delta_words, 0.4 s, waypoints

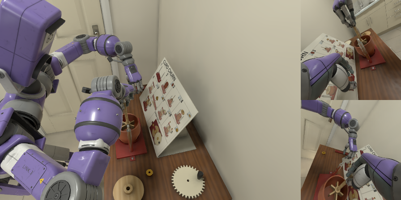R -109 512 531, 1 100 8, 30 -8 95, 3, tips 16 36 124, 24 53 125, 6 55 125, -10 43 56. L -92 606 739, 0 100 0, -54 0 84, 24, tips 15 -27 124, 21 -66 126, 4 -67 126, -13 -66 121. Base. Camera 740, 0 68 74, 100 0 0

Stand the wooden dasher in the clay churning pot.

R down 52 tipnear 1 cw 1 close 3t499505498i499498499m500496498r500499501 L right 1 up 1 near 1 tipaway 0 close 1t500500500m500500500r500500500 B500500500
